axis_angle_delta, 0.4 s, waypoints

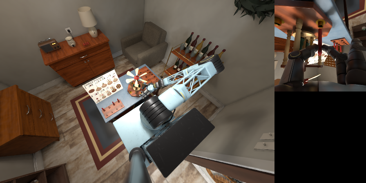R 446 -224 128, 50 59 -64, -75 66 2, 6, tips 0 -17 175, 30 106 172, 0 13 178, -30 94 176. Camera -6 166 1149, 40 -28 -87, -57 -82 0

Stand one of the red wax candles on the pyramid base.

position: -0.3 -0.1 -0.8; rotation: -0.34 -0.51 0.79 0.6; gripper: 0.0; thumb: 0.0 2.5 -1.2; index: 0.0 0.3 -0.2; middle: 0.0 -3.8 -2.3; ring: 0.0 0.0 0.0
